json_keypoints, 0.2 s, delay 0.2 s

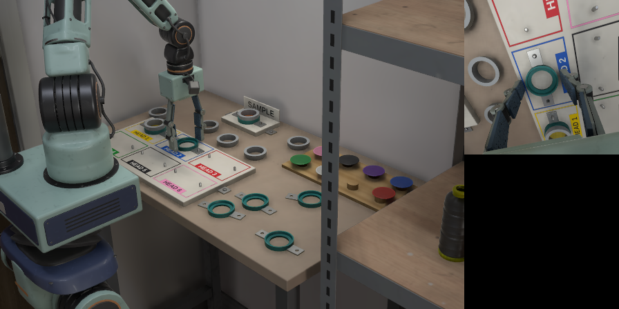R 414 187 38, 0 0 -100, -100 -3 0, 70. Base. Camera -537 -1224 876, 54 70 -47, 77 -63 -5
{"arm": {"points": [413.7, 188.1, 157.8, 459.3, 188.9, 38.0, 369.0, 186.1, 37.7]}, "base": [0.0, 0.0, 0.000]}

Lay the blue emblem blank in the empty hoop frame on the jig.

{"arm": {"points": [416.4, 182.6, 174.9, 462.3, 185.4, 55.1, 371.4, 178.7, 54.8]}}
